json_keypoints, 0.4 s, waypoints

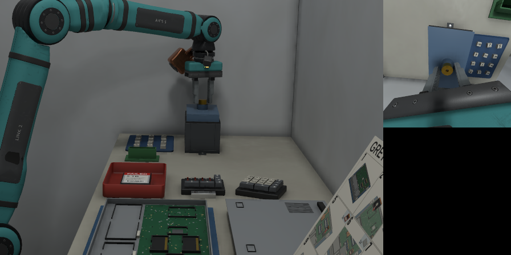R 703 319 154, 0 0 -100, -99 -13 0, 36. Camera 227 -1626 501, 22 95 -21, 98 -22 2
{"arm": {"points": [702.2, 319.2, 274.2, 730.4, 322.9, 154.3, 674.7, 315.5, 154.2]}}

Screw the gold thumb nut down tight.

{"arm": {"points": [702.0, 319.6, 274.0, 712.4, 345.7, 154.1, 691.7, 293.5, 154.0]}}
